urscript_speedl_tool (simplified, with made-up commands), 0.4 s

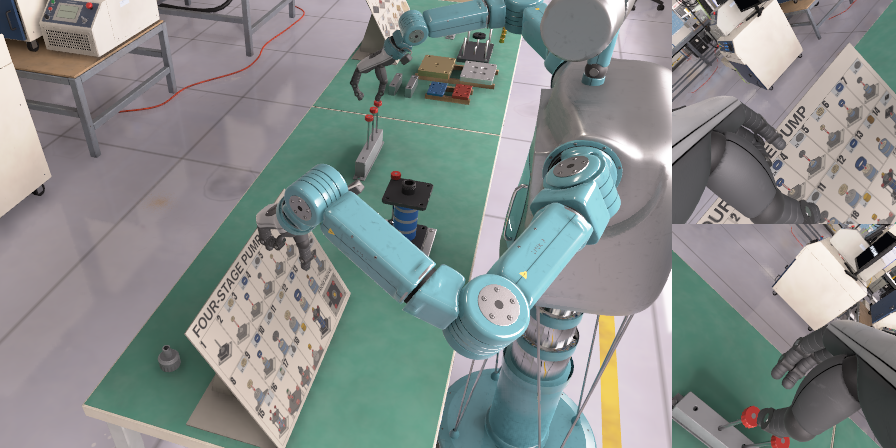R 97 750 1542, 0 100 -1, -96 0 27, 32, tips 15 24 124, 24 71 125, 7 71 125. L -81 675 782, 9 99 11, 79 0 -61, 44, tips 15 -6 124, 15 -87 125, 6 -44 74. Base. Camera 1783, 0 62 79, 100 0 0

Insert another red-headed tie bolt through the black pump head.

right: speedl(in_tool([-0.025, 0.003, 0.022, -0.01, -0.01, -0.09]), a=5)
right: rq_move(169)
right: set_thumb([0.000, 0.000, 0.000])
right: set_index([0.000, 0.000, 0.000])
right: set_middle([0.000, 0.000, 0.000])
left: speedl(in_tool([0.000, 0.000, 0.000, 0.00, 0.00, 0.00]), a=5)
left: rq_move(138)
left: set_thumb([0.000, 0.000, 0.000])
left: set_index([0.000, 0.000, 0.000])
left: set_middle([0.000, 0.000, 0.000])
set_base([0.000, 0.000, 0.000])
